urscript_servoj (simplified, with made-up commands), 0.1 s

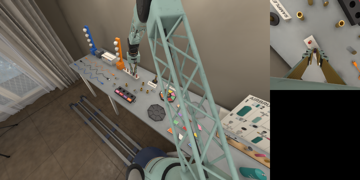R joints -41 56 81 0 43 6, 721 604 55, 0 0 -100, -57 82 0, 13. Torso joints 146. Base. Camera 45 243 767, 53 27 -81, 45 -89 0
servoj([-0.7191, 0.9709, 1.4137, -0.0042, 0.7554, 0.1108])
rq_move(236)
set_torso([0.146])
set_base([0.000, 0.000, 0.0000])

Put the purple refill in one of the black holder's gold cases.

servoj([-0.7191, 0.9569, 1.4131, -0.0041, 0.7699, 0.1107])
rq_move(255)
